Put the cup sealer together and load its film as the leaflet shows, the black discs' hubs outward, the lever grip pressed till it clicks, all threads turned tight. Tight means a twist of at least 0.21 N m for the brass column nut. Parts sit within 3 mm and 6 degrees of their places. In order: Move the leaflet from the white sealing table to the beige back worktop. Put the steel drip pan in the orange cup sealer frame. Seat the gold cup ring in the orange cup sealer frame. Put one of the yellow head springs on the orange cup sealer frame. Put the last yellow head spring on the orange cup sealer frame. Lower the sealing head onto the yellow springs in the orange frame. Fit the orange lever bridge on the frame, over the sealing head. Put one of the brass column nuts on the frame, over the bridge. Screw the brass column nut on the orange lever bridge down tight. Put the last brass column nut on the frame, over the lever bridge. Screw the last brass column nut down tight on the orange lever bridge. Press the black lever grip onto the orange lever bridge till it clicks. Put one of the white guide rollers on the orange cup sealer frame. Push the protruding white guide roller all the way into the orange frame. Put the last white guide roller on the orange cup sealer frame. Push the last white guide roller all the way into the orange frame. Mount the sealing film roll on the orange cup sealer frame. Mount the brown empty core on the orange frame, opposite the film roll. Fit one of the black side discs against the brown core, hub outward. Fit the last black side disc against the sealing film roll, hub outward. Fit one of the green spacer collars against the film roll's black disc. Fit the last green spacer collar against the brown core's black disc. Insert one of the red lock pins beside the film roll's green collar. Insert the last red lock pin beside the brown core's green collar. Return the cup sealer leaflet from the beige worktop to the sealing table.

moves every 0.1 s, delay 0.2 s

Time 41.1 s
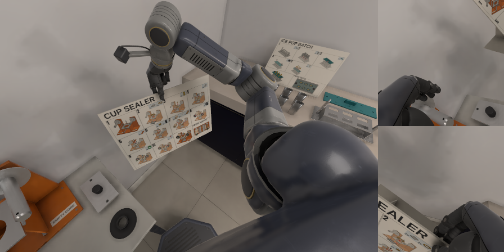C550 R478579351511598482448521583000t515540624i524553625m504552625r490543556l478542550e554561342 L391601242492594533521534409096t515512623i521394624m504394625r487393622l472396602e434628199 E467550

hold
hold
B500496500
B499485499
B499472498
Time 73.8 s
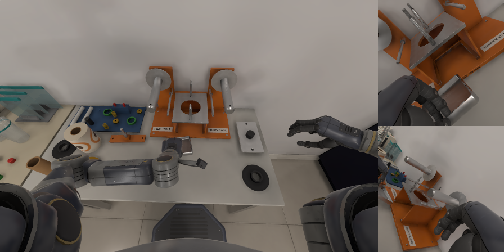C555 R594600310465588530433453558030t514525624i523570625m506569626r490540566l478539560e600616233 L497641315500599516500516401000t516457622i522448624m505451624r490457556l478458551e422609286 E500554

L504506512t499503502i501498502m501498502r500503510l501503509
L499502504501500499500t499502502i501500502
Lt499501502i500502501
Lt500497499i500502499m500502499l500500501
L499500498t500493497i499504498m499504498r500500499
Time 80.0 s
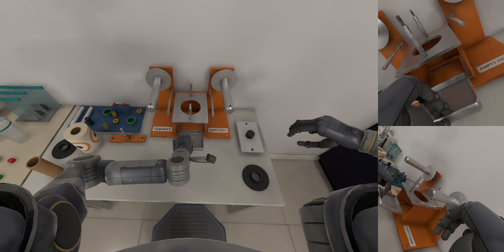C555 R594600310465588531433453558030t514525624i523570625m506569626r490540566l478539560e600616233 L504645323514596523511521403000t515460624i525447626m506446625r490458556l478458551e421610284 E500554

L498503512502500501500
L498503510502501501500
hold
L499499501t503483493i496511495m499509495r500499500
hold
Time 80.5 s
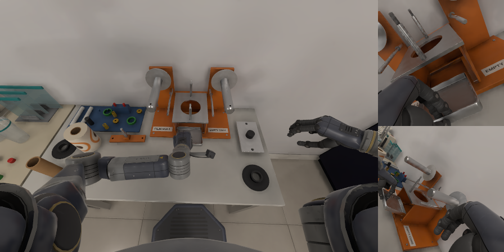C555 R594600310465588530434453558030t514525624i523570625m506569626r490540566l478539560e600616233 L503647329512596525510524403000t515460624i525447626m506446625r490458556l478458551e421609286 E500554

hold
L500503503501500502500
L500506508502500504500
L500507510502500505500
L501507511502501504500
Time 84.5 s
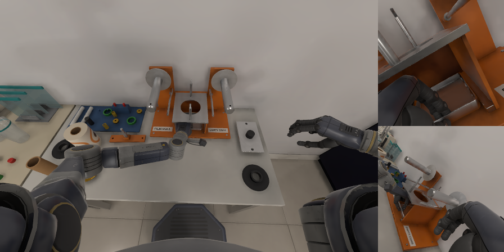C555 R594600310465588531434453558030t514525624i523570625m506569626r490540566l478539560e600616233 L504658358519589541499541409000t516460624i523447626m507447625r490457556l478458551e421605291 E500554

Lt501491497i499506498m499504498
Lt499500500i500501500m500501500
Lt500501500i500499500m500498500
Lt500502500i500497500m500497500
Lt500503500i500496500m500496500
Lt500509500i500490499m500491500r500501502l500501501
Lt499513500i500490499m500491500r500502504l501502505
Lt498514501i500493500r500501503l500501503
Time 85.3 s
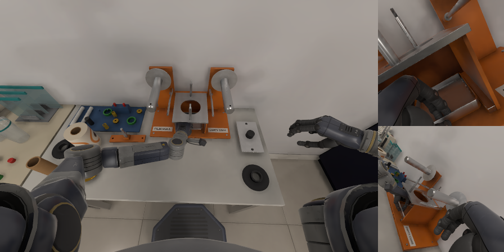C555 R594600310465588531434453558030t514525624i523570625m506569626r490540566l478539560e600616233 L504658358519589541499542409005t516463624i523443626m507443625r490457556l478458551e421605291 E500554

Lt498514501r500501506l501501505
Lt498513502l501501504
L500502498500500501500t498513502r500501505
L500501497502499502500t498513502r500500502l500500502
L501501496503498503500t498513502r500500502l500500501
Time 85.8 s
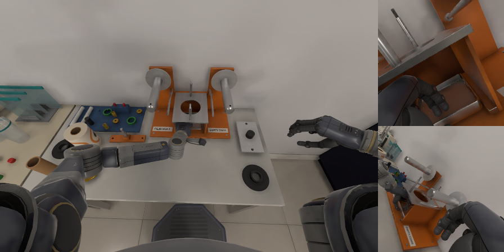C555 R594600310465588531433453558030t514525624i523570625m506569626r490540566l478539560e600616233 L504657359518589541499542409020t516470622i523434626m507435625r490460564l479461558e421604291 E500554

L501501496503498504500t497513502r500500501
L501501497503498504500t498512503
L500501497503498504500
L500501496503499504500t498511502
L501501496503499504500
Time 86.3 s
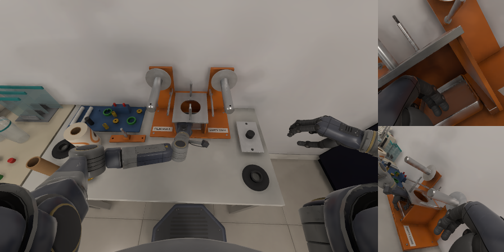C555 R594600310464588531434453558030t514525624i523570625m506569626r490540566l478539560e600616233 L504656359511588547500547412024t515474624i523434626m507435625r490460566l479461559e424606291 E500554

L501501496503498505500t497510501e509500504
L500501497503498505500
L500501493503499503500
L499501486502499502500t497508501
L499500476
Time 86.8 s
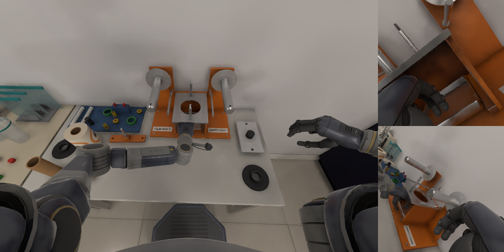C555 R594600310465588531434453558030t514525624i523570625m506569626r490540566l478539560e600616233 L504656358503585552498552415026t515476625i523434626m507435625r490460566l479461559e427606292 E500554

L499499464t499507501e496506491
L494497458500499500500t500505500e493506489
L486493460499496500500t502493499e489506486
L474492468498492499500t502490499e484505485
L460490478498488498500e478501484
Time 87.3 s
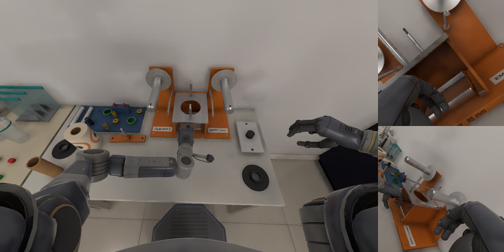C555 R594600310464588530434453558030t514525624i523570625m506569626r490540566l478539560e600616233 L502655341501585553500553415032t513482626i523434626m507435625r490460566l479461559e424610286 E500554

L451489485497485497500e474497484
R499499499 L449488487497484497500e473494483
L449489487497484497500e474493482
L449489487497483497500e474491482
L449488487496483498500
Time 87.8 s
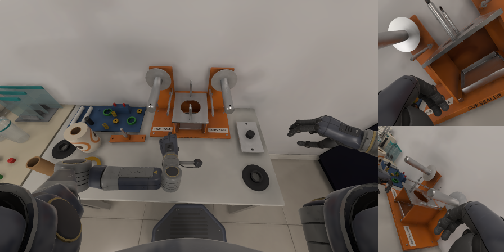C555 R594600310464588530433453558030t514525624i523570625m506569626r490540566l478539560e600616233 L479649331492587548523549416023t515472625i523434626m507435625r490460566l479461559e410608277 E500554

L449488487496484498500
L449489487497484497500
L449489487497484497500
L449489487497484498500e476484474
L449488487497484498500e478482473
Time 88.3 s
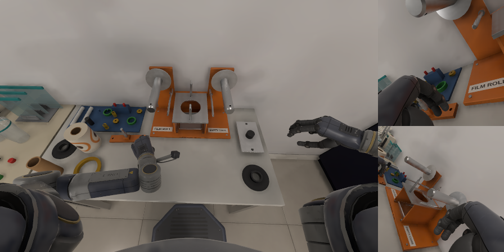C555 R594600310464588530434453558030t514525624i523570625m506569626r490540566l478539560e600616233 L451643324484591539550542424023t515472625i523434626m507435625r490460566l479461559e395601264 E500554

L450488488497484497500e480482469
L450489488497484497500e483482467
L450489487497484498500e486483466
L449489488497484498500e489483466
L450489488497484497500e491483467
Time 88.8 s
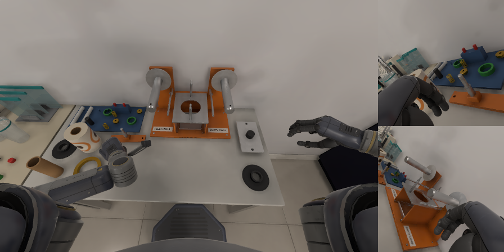C555 R594600310465588531433453558030t514525624i523570625m506569626r490540566l478539560e600616233 L423637317479594528573534441023t515472625i523434626m507435625r490460566l479461559e385590246 E500554

L450488488497484497500
L450488488497485498500
L449489488497485498500e498486474
L449489487497484498500e499487479
L450489488497484497500e499488483
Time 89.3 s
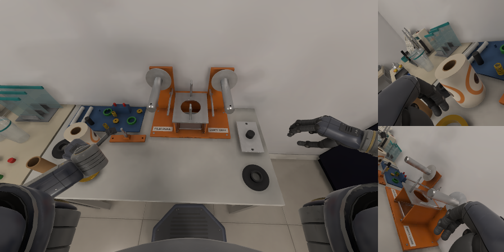C555 R594600310465588531433453558030t514525624i523570625m506569626r490540566l478539560e600616234 L395631310477596516589527463023t515472625i523434626m507435625r490460566l479461559e382582229 E500554

L456498490497484497500e500495492
L467513492497484498500e502507503
L481529495497486498500e504516510
L493541498498490499500e505520512
L499541499499494500500e506520510
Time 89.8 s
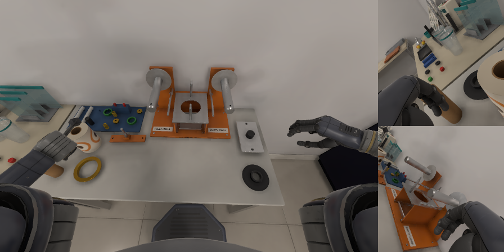C554 R594600310465588531433453558030t514525624i523570625m506569626r490540566l478539560e600616234 L372633304480598503597520491023t515472625i523434626m507435625r490460566l479461559e383582227 E500554

L500533500e506515506
L500520499e504508502
L501508499
hold
L500499499
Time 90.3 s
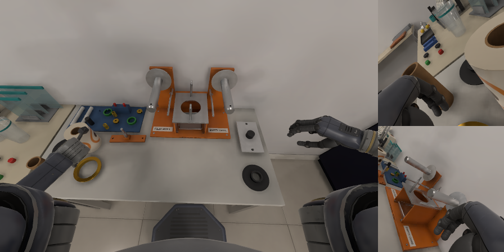C555 R594600310465588531433453558030t514525624i523570625m506569626r490540566l478539560e600616233 L371650304481598500598519498023t515472625i523434626m507435625r490460566l479461559e385589229 E500554

hold
L500504499t500501500i500499500m500498501
L500512499
L500517499m500499500
L501518499
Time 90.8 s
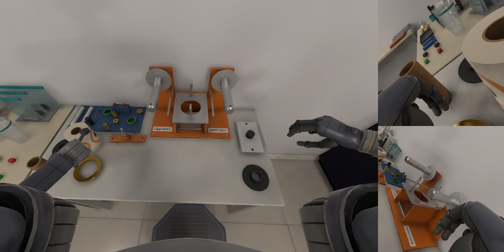C555 R594600310465588530433453558030t514525624i523570625m506569626r490540566l478539560e600616234 L371653304481598500598519498024t515473625i523434626m507434626r490460566l479461559e386590230 E500554

L500516499
L501512499
L500507499e500501503
hold
hold
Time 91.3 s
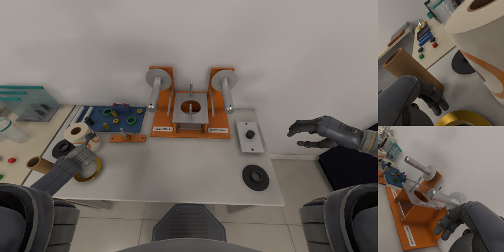C555 R594600310465588530433453558030t514525624i523570625m506569626r490540566l478539560e600616234 L372661304481598500598519498024t514473625i523433626m507434625r490460566l479461559e387593231 E500554

hold
Lt501495500i500506500m500504500
Lt501494500m500505500
Lt500494500i500507500m500505500
Lt500495500i500507500m500505500
Lt500499500i500507500m500505500
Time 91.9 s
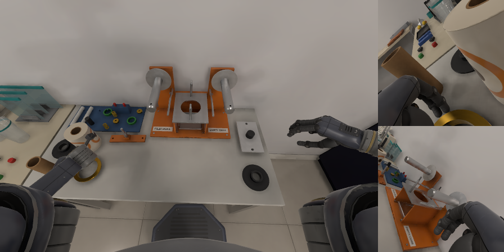C555 R594600310465588530433453558030t514525624i523570625m506569626r490540566l478539560e600616234 L372661304481598500598519498014t515468625i523439626m507438625r490460566l479461559e387593231 E500554

Li500502499m500505500
Lt500497499i500504499m499501500
Lt501486496i499507497m499503498r500500499
Lt502478492i498512496m499507496r500500497l500500497
Lt503473489i497514494m499510494l501500497
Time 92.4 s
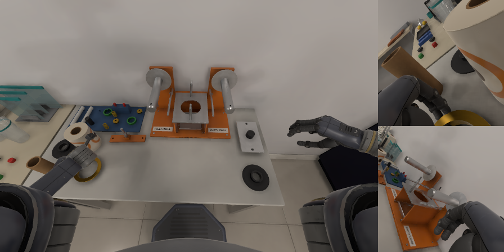C555 R594600310465588530433453558030t514525624i523570625m506569626r490540566l478539560e600616234 L372661304481598500598519498009t515467625i524443626m506442625r490460566l479461559e387593231 E500554

Lr500500497
Lt503476490i496515494m500510495r500500497l501499498
Ll500500498
Lr500500497l500500498
Ll500500498
L500498499r500499497l500499498
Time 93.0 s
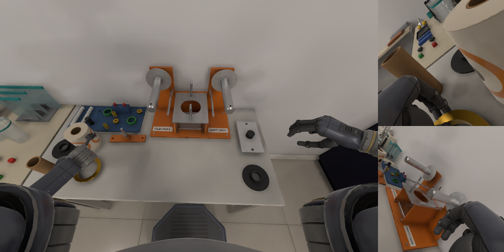C555 R594600310465588530433453558030t514525624i523570625m506569626r490540566l478539560e600616234 L372661304481598500598519498007t515465624i524443626m507443625r490460560l479460554e387593231 E500554

L500488499
L501475500
L507463502500503500500r500499498l500499498e492485499
L514456505499508499500e490480500
L522458510498513499500e491481504
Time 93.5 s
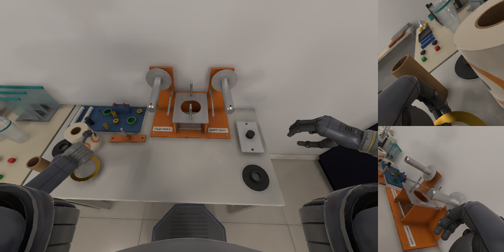C555 R594600310465588530433453558030t514525624i523570625m506569626r490540566l478539560e600616233 L373651304481598501598519496007t515466624i524444626m507443624r490459557l479459552e385589230 E500554

L529465514498517500500t503475490r499498499e492484508
L532469515499518500500e492485511
L532469515499518499500e492484512
L532469515498519499500
L531469515498519499500
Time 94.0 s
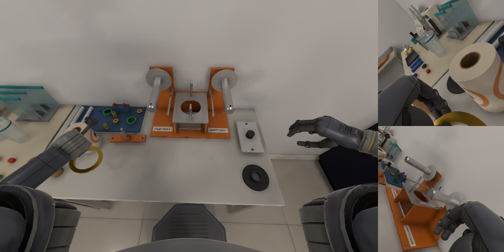C555 R594600310465588530433453558030t514525624i523570625m506569626r490540566l478539560e600616234 L388631312482598504592518466007t514466624i524444626m507443624r490457556l478458551e381580234 E500554

L531469515498518499500
L531469515498518499500e495484520
L532469515499519499500e496482520
L532468515499519499500
L531468515498518499500
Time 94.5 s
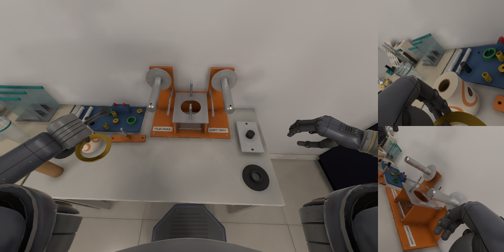C555 R594600310465588530433453558030t514525624i523570625m506569626r490540566l478539560e600616233 L405614321485599506574516435007t514466624i524444626m507443624r490457556l478458551e378571244 E500554

L531469515498518500500
L531469515499518499500e501482523
L531469515499519499500t505475490m499509496
L531469515498519499500
L532470515498518499500
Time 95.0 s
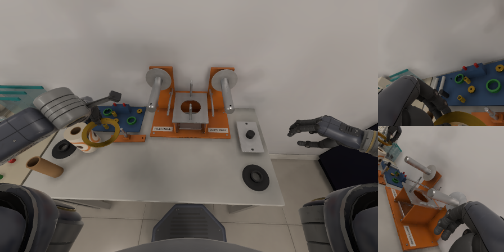C555 R594600310465588531433453558030t514525624i523570625m506569626r490540566l478539560e600616233 L423597330488599508547513413007t514466624i524444626m507443624r490457556l478458551e378562258 E500554

L532472515499518499500e507486525
L532476516499518499500e508486524
Re499499500 L533480516498518499500e510489525
L534484517498519499500e512493526
L536489518499519499500e514497527
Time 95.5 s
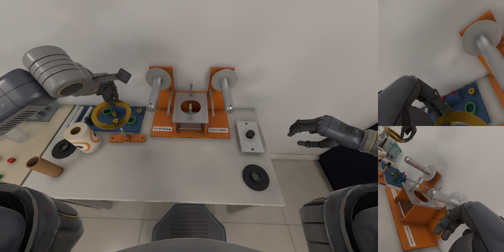C555 R594600310465588531433453558030t514525624i523570625m506569626r490540566l478539560e600616233 L439584339491599508517510402007t515466624i524444626m506443624r490457556l478458551e381556269 E500554

L537492518499518499500e515498527
L538498518498518500500e516499527
L538502519499518500500
L539504519499518499500
L540506519498518499500
